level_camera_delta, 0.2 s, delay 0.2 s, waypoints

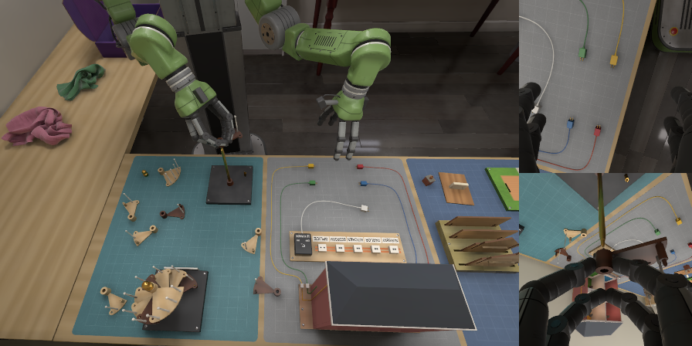R -105 496 417, 47 79 -39, 67 -3 74, 12, tips 18 -15 146, 18 13 146, -18 6 146, -18 -6 146. L 202 595 500, -14 98 -15, -16 13 98, 126, tips 18 74 147, 18 -74 147, -18 -74 147, -18 74 147. Base. Camera 734, -2 84 54, 100 3 0

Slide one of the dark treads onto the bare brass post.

R498507501499500500488t500509496i500487495m500489494r500511494 L500500499499502500500 B500500500
